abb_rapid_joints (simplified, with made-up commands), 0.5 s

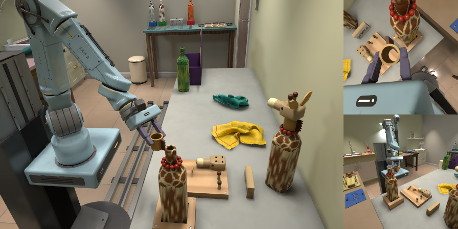R joints 52 3 31 138 -123 16 -55, 442 -189 256, 59 -43 -68, -59 -81 0, 38. Torso joints 438. Camera 603 -761 666, -14 86 -49, 99 13 -6
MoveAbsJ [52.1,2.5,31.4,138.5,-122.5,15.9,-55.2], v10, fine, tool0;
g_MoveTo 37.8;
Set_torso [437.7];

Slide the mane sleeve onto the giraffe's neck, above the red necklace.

MoveAbsJ [58.1,1.0,23.8,124.5,-118.4,-19.7,-65.1], v200, fine, tool0;
g_MoveTo 30.4;
